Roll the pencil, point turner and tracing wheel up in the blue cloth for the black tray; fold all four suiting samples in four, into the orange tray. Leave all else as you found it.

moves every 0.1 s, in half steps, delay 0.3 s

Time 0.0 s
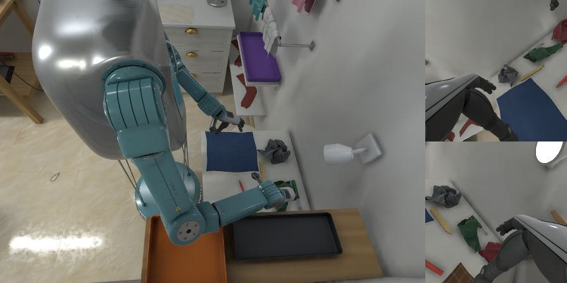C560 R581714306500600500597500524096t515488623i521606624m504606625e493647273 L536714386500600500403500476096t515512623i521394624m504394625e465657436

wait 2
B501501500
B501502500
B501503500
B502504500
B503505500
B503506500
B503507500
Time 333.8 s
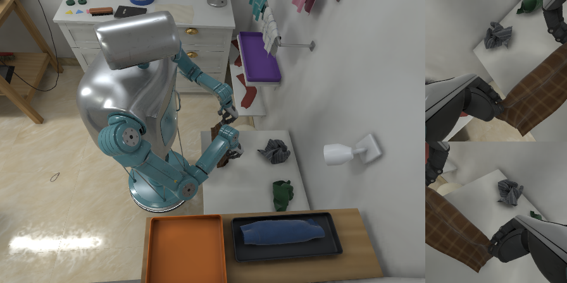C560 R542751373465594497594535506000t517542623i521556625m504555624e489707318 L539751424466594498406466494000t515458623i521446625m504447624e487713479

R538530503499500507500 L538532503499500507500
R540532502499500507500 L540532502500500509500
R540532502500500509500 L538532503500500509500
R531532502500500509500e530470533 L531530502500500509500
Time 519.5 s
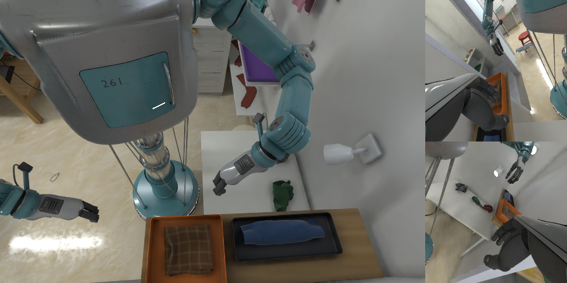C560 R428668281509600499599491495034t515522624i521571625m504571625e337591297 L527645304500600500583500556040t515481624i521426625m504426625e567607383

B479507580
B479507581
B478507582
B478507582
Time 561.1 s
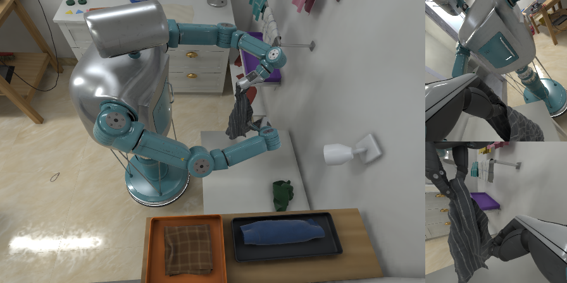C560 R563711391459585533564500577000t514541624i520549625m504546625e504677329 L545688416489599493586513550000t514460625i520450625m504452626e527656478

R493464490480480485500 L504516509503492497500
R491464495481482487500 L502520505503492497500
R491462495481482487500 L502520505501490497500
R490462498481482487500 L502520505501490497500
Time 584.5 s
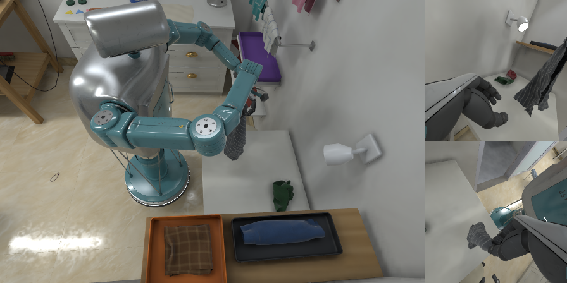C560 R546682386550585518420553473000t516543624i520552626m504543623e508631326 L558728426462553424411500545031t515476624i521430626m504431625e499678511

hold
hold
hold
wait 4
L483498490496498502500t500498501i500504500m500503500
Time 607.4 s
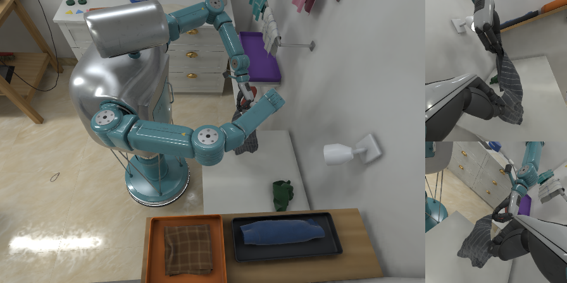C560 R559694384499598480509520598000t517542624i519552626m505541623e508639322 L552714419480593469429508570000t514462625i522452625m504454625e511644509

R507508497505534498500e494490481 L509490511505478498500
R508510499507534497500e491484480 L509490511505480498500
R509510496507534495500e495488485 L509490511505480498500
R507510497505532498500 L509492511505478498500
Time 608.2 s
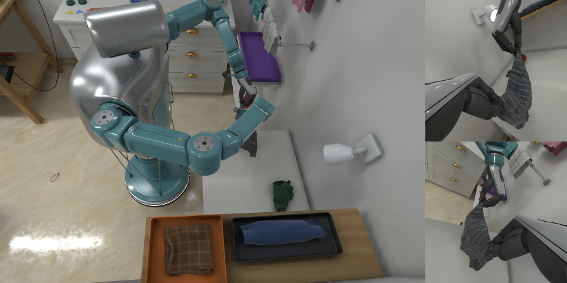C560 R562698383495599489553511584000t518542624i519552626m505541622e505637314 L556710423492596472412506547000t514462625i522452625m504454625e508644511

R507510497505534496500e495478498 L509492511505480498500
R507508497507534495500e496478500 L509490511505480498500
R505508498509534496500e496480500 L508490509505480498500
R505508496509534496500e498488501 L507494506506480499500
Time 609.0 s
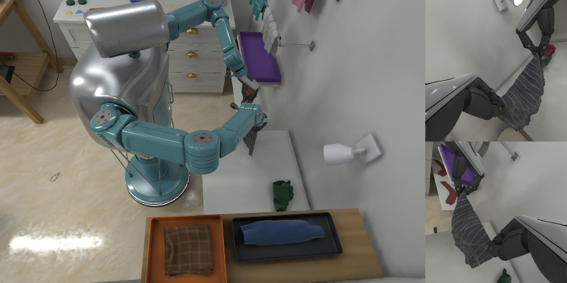C560 R564702382498600501587501550000t518542624i519553626m505540622e504631313 L560707428502598479402506519000t515462625i522452625m504454625e510644510

R503510497510534498500 L507496506505480498500
R505508496511534495500 L507494506505480498500
R503508497511534495500 L506492504505480498500
R503506497509530496500 L506492504505482498500
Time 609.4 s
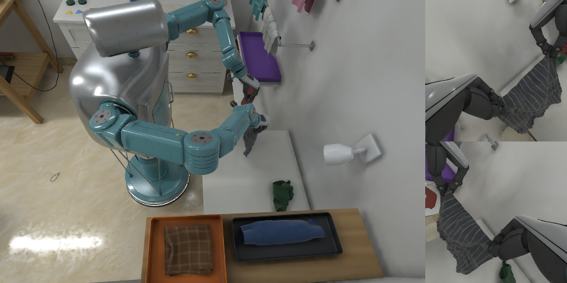C560 R565704382502600509596495527000t518542624i519552626m505540622e504631313 L562705429506598483400507506000t515462625i522452625m504455625e512643507

R504504498505520498500 L505496502504490498500
L503500501502496499500
hold
hold
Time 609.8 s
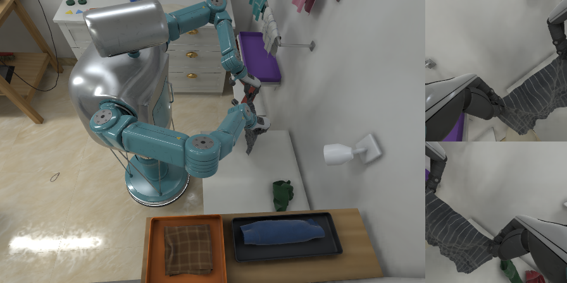C560 R566705381508599514599491507000t518542624i519552626m505540622e504635312 L563704430510599487401509494000t515462625i522452625m504455625e514642504

L500500500
hold
hold
hold
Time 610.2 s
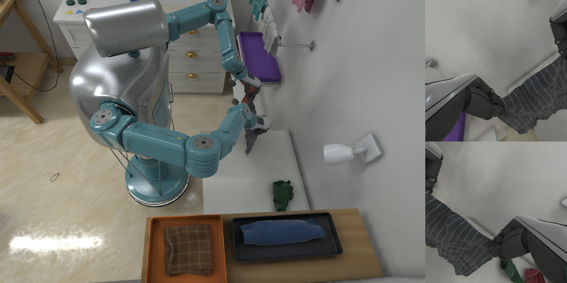C560 R567705381508599514599491506000t518542624i519552626m505540622e504635312 L563704430510599487401509494000t515462625i522452625m504455625e515642504

hold
hold
hold
hold
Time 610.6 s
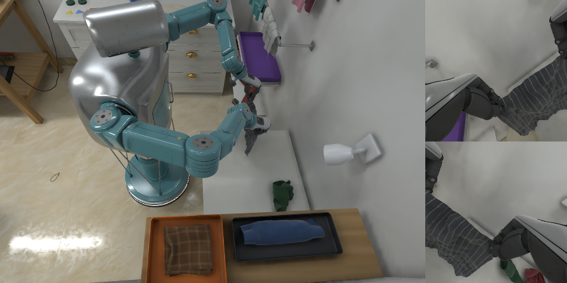C560 R567705381508599514599491506000t518542624i519552626m505540622e504635312 L563704430510599487401509494000t515462625i522452625m504455625e515642504

hold
hold
hold
hold
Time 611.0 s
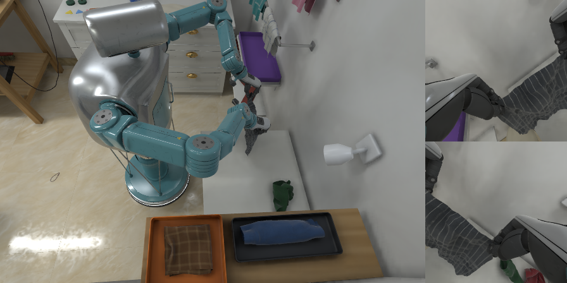C560 R567705381508599514599491506000t518542624i519552626m505540622e504635312 L563704430510599487401509494000t515462625i522452625m504455625e515642504

hold
R498500496 L499500503
R499500492e497496493 L500500504
R500500489e498492495 L501500506e497494503
R500500491 L501500506
R501500493
hold
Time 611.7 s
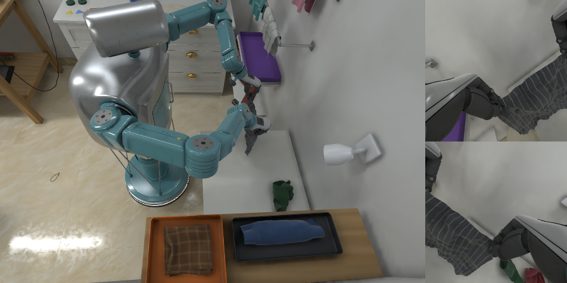C560 R566705380508599514599491506000t518542624i519552626m505540622e504634311 L563704431510599487401509494000t515462625i522452625m504455625e514642505

hold
hold
Re499514492
R499500503e497546479
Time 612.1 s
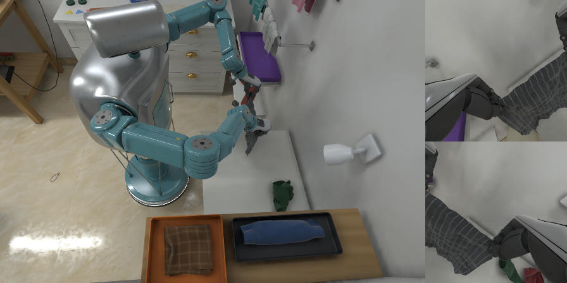C560 R567705379508599514599491507000t518542624i519552626m505540622e504634311 L563704431510599487401509494000t515462625i522452625m504455625e514642505

Re498576477
Re495588478
Re492588486
Re489588494
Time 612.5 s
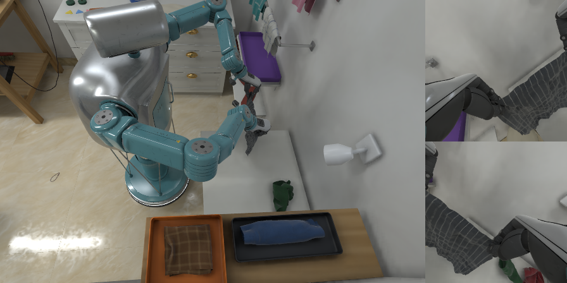C560 R566705379508599514599491507000t518542624i519552626m505540622e504642308 L563704431510599487401509494000t515462625i522452625m504455625e514642505

Re487588501
Re487588510
Re484586518
Re483582525
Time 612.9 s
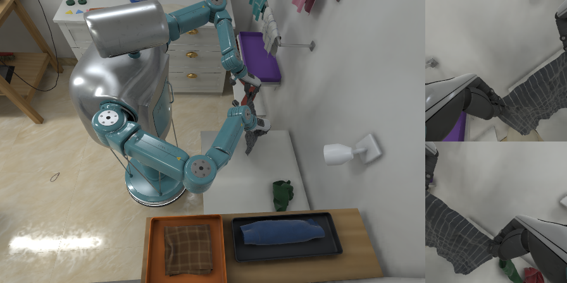C560 R566705379508599514599491506000t518542624i519552626m505540622e502661307 L563704431510599487401509494000t515462625i522452625m504455625e514642505

Re480580535
R500500500e479578542
Re477574552
Re476570559
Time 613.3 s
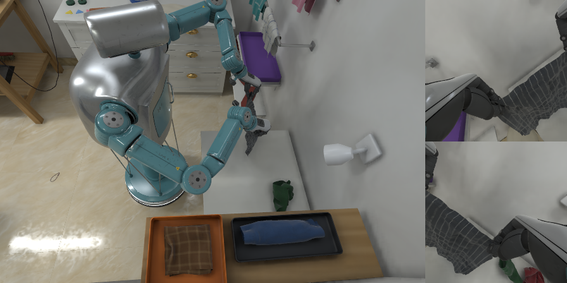C560 R566705379508599514599491507000t518542624i519552626m505540622e498678312 L563704431510599487401509494000t515462625i522452625m504455625e514642505

Re476562565
Re475556572
Re473548577
R500500500e474540584
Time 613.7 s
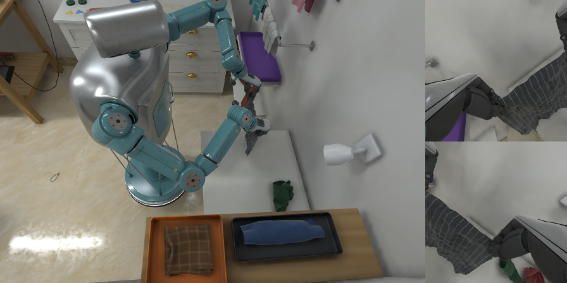C560 R566705379507599514599492507000t518542624i519552626m505540622e493693324 L563704431510599487401509494000t515462625i522452625m504455625e514642505

Re475532587
Re476522580
hold
hold
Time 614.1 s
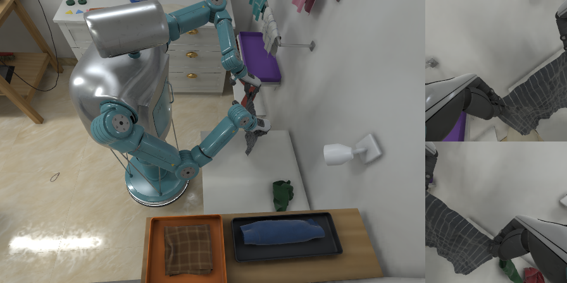C560 R566705379507599514599492507000t518542624i519552626m505540622e487702341 L563704431510599487401509494000t515462625i522452625m504455625e514642505

hold
hold
hold
R502506495 L500506496
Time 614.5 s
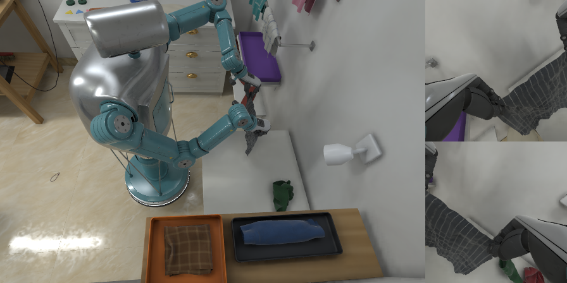C560 R566705379508599514599491506000t518542624i519552626m505540622e486703347 L563704431510599487401509494000t515462625i522452625m504455625e514642505

R502514490 L502512490
R503518488e497504479 L503516488
R503516488e499504472 L502516490
R502514486e499502472 L502516490
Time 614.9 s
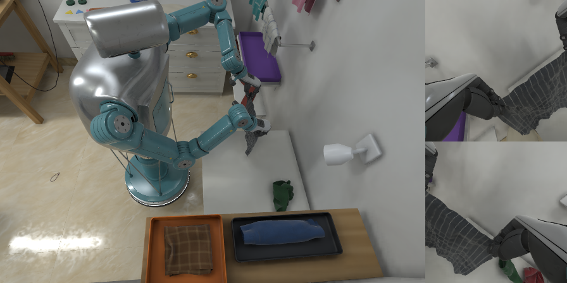C560 R567706378508599514599491506000t518542624i519552626m505540622e485703346 L564705430510599487401509494000t515462625i522452625m504455625e515642504

R501516488e496504476 L502516490
R497520493501500497500e488510477 L497518493501500497500
R489522496502500495500e479516477 L488522497499500494500
R484522498501500493500e474520476 L484524498500500491500
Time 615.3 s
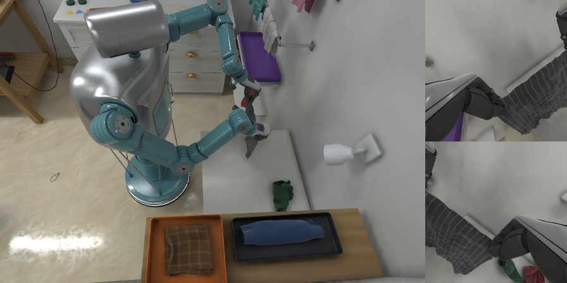C560 R567709375508599514599491507000t518542624i519552626m505540622e485704340 L564709428510599487401509494000t515462625i522452625m504455625e516644502

R483522501500500491500e474518476 L485524500500500491500
R484524498500500491500e473518475 L484524498501500493500
R484522498501500493500e475516474 L484522498499500494500
R479520498501500493500e478512470 L479520498499500494500
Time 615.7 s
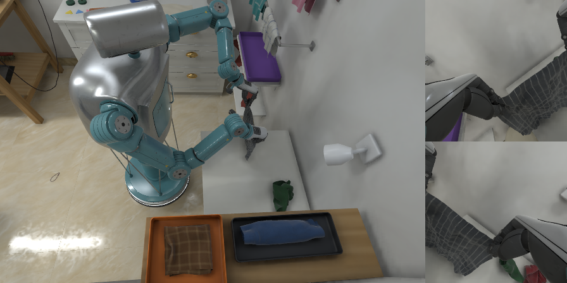C560 R565714375513598514599486506000t518542624i519552626m505540622e480708335 L562714428515598488401514494000t515462625i522452625m504455625e517647501

R478518499499500494500e479508463 L476516500499500494500
R475516498499500494500e480504459 L473516499499500494500
R473516499502500495500e480504461 L473516499501500493500
R473516499502500495500e475508472 L474516496502500495500
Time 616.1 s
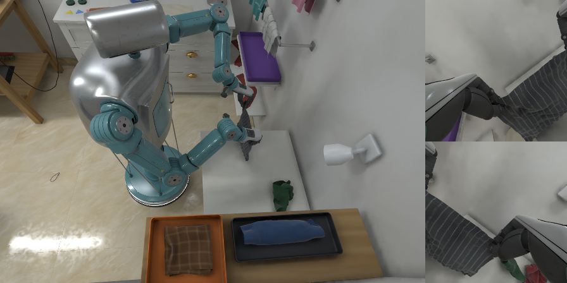C560 R561718375518597515598481506000t518542624i519552626m505540622e475710329 L558718427520597487402519494000t515462625i522452625m504455625e517651501

R473516499500500496500e470512482 L475516498500500496500
R473514499500500496500e467514490 L473516499499500494500
R473516499500500496500e461520500 L473516499499500494500
R469516498500500496500e457520501 L468516497500500496500
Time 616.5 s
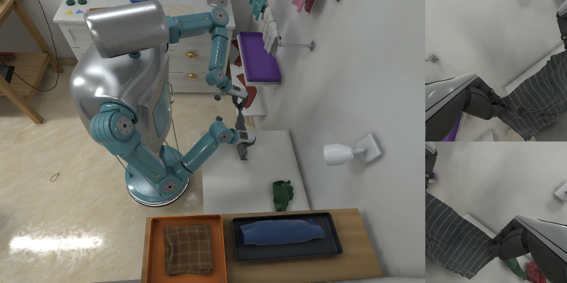C560 R555722374522596515597477506000t518542624i519552626m505540622e470712323 L552721427524596488403523494000t515462625i522452625m504455625e517655500

R463518496500500496500 L463516496501500497500
R461518495500500496500 L462516497501500497500
R462518497500500496500 L462518497500500496500
R462518499 L462518497500500496500
